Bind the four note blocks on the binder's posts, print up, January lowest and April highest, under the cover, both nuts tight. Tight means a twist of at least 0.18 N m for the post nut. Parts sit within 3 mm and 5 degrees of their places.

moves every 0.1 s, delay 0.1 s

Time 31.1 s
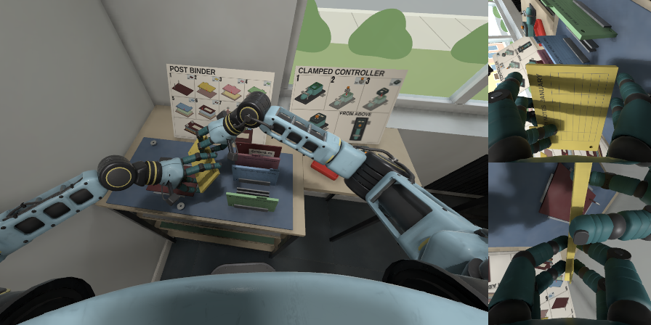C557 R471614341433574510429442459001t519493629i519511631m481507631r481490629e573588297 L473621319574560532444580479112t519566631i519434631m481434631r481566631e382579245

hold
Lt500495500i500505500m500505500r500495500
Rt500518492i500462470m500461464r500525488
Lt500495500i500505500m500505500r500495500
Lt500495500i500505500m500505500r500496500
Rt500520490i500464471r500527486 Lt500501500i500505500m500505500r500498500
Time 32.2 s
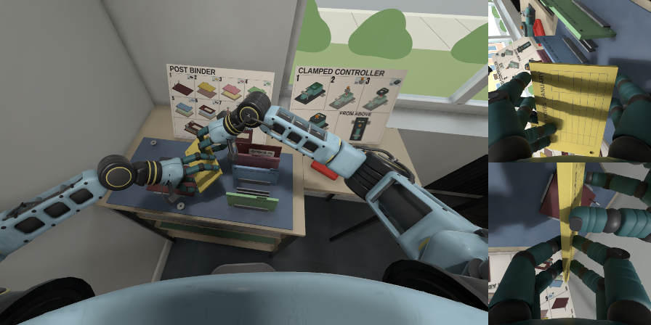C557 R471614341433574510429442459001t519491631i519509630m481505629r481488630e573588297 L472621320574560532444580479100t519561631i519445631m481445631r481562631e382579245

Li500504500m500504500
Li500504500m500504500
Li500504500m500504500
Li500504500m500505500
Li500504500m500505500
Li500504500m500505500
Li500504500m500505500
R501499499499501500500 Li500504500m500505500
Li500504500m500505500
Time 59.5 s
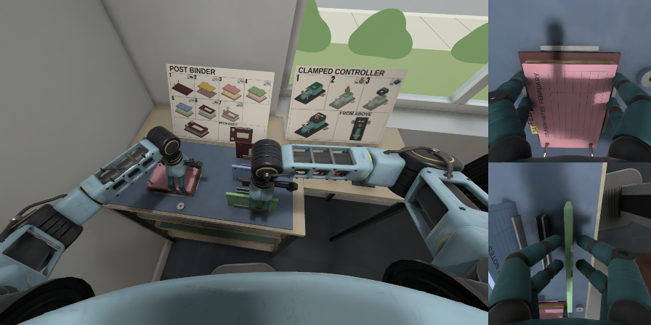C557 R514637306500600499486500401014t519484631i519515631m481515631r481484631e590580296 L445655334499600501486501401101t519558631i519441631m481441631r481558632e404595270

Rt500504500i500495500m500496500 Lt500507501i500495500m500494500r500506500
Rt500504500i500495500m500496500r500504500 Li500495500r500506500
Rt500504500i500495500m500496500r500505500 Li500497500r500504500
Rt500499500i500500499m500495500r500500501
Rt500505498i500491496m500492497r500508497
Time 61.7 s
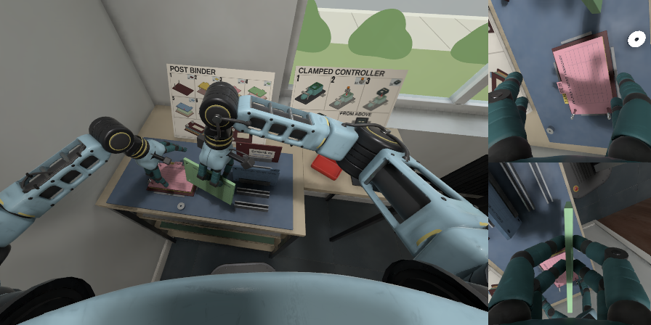C557 R482610311484597484452478415001t519491630i519508630m481508630r481491631e564575305 L440631335525593525459534416112t519566631i519434631m481434631r481566631e386582255

R497503515490523510500 L502481497514517488500
R502505515490523509500 L505482497514517488500
R503506515490523509500 L510482497514517488500
R503506515490522509500 L513482496514517488500
R502507514490522509500 L516482496514517488500
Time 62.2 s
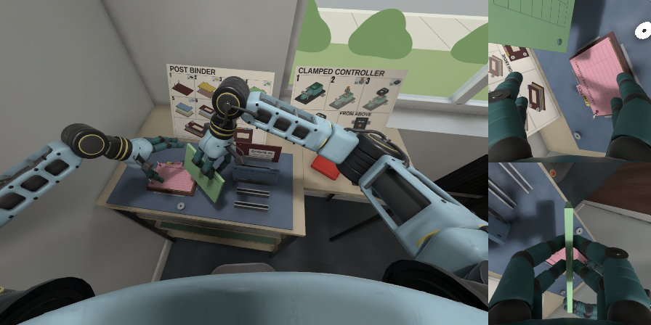C557 R478611318464591478431459441001t519491630i519508630m481508630r481491631e568580302 L441623334549581534447558438112t519566631i519434631m481434631r481566631e380575246

R503506514490521508500 L517483495514517488500
R503505512491519508500 L519483495515517488500
R503504509493515506500 L519482496515517488500
R502503506495511505500 L524487498514516489500
L532495502512515490500
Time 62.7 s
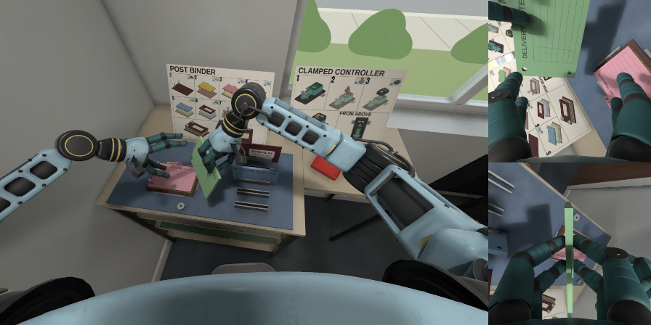C557 R478613323450584479424445466001t519491630i519508630m481508630r481491631e572585299 L448616333568564534446576464112t519566631i519434631m481434631r481566631e380576244

L535504505510512492500
L534510508
L526510507
hold
L508503500
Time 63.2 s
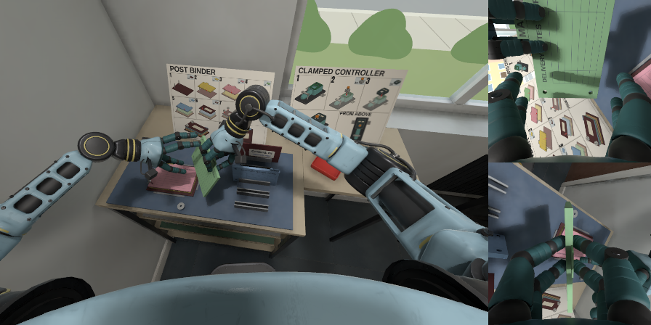C557 R478614324447582479423443470001t519491630i519508630m481508630r481491631e573585299 L459617335578555531449584479112t519566631i519434631m481434631r481566631e385585247

hold
hold
hold
L506502502
L511505504
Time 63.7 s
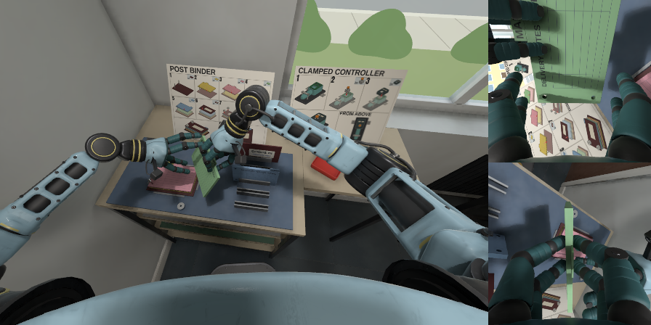C557 R478614324447582479424443469001t519491630i519508630m481508630r481491631e573585299 L461618335578555531449584480112t519566631i519434631m481434631r481566631e386587248

Rt500523487i500465475r500536473 L515508505500501501500
L516508504
L512506503
L507503501
hold
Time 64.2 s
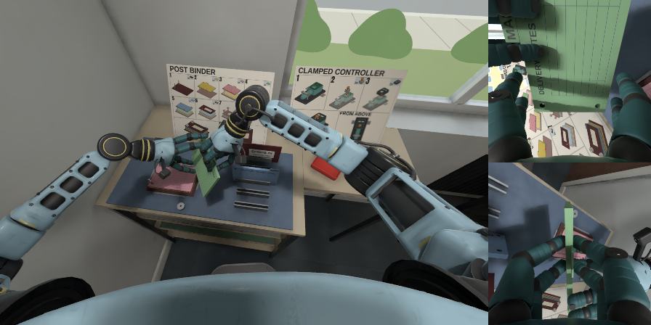C557 R478614324447582479423443469001t519491630i519508630m481508630r481491631e572585299 L465621337578555530449583480112t519566631i519434631m481434631r481566631e389590251

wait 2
Lt500495500i500505500m500505500r500495500
hold
Lm500505500
Lt500496500i500504500m500505500r500497500
Lt500496500i500504500m500505500r500496500
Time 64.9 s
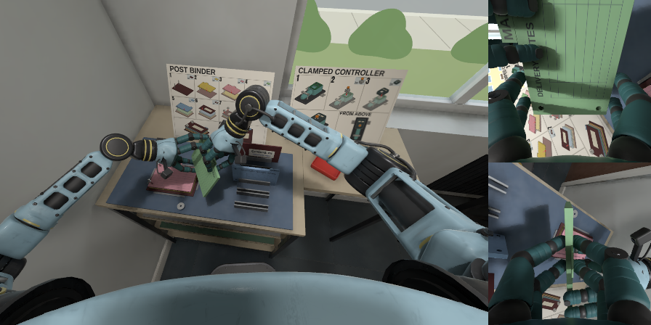C557 R478613324447582479424443469001t519491630i519508630m481508630r481491630e573585299 L466621337578555530449583480105t519561631i519440631m481440631r481561631e390590252

Lt500501500i500504500m500505500
Lt500497500i500505501m500506501r500496501
Lt500489502i500516503m500517503r500484503
Lt500480503i500527503m500527503r500472504
Lt500480503i500529502m500530502r500469503
Li500529502
Lm500530502
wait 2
Rt500512494i500481490m500481489r500521489
Rt500500501i500501500m500499500r500499500
Rt500498500i500502500m500502500r500498500
Rt500496500i500504500m500504500r500496500
Rt500494500i500507500m500507500r500494500
Rt500493500i500508500m500508500r500493500
Rt500496500i500505500m500505500r500496500
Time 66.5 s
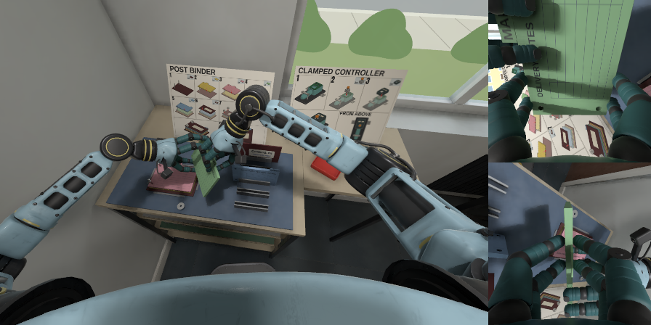C557 R478613324447582479424443469010t519486630i519513631m481513631r481486631e573585299 L466621337578555531449583480100t519559631i519443632m481443631r481559632e390590252

Rt500499500r500498500
R504496500
R508488501
R516478504500499499500 L499500499499498501500
R525469507501497499500 L496501499497496502500
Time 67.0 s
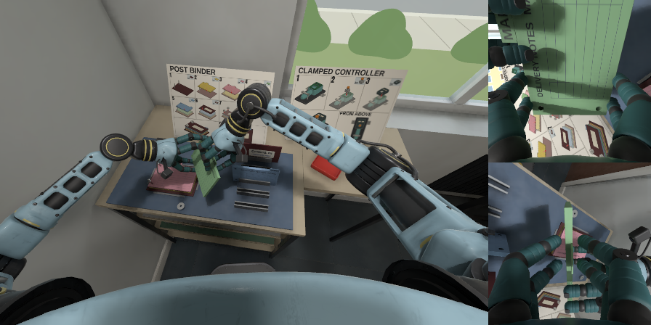C557 R480611324447582479424443469019t519483630i519518631m481518631r481482631e574584299 L466621337577555531449583480100t519559631i519443632m481443631r481559632e390590251

R530471508503493497500 L491502498494493504500
R530482507506488495500 L485504498491490507500
R528495505508483494500 L481505499489487509500
R526503504509480493500 L478506499487484510500
R525507503510479492500 L476506499486483511500
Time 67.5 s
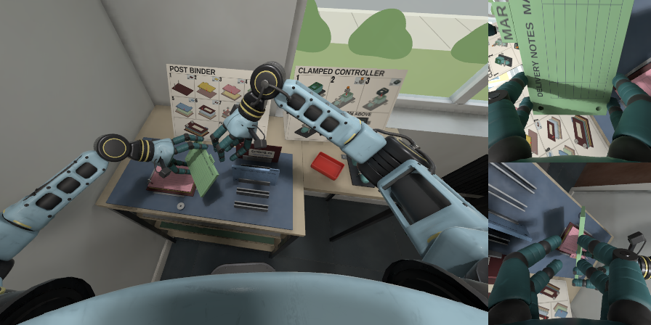C557 R490604327454586478426450456019t519483630i519518631m481518631r481482631e577580301 L461623337569564533446577466100t519558631i519443632m481443631r481559632e387587251

R525508502510480492500 L476507499486483511500
R525509502510480491500 L476507499486483512500
R525509502510480492500 L476507499486483511500
R525509502510479492500 L476507499486483512500
R525509502510479492500 L476507499486483511500
